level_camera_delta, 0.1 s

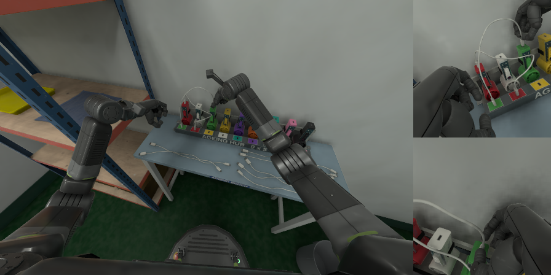R 31 411 572, -45 88 13, 27 0 96, 5, tips 18 33 106, 18 61 108, 6 43 74, -10 40 66, -21 39 59. L -179 392 434, 35 93 14, -26 25 -93, 12, tips 18 -28 106, 18 -66 108, 7 -43 75, -10 -40 66, -21 -39 60. Base. Camera 580, 0 76 65, 100 0 0

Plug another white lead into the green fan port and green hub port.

R500500500500500500495t500504500i500496500m500500500r500500500l500500500 L500500500500500500499t500500500i500500500m500500500r500500500l500500500 B500500500
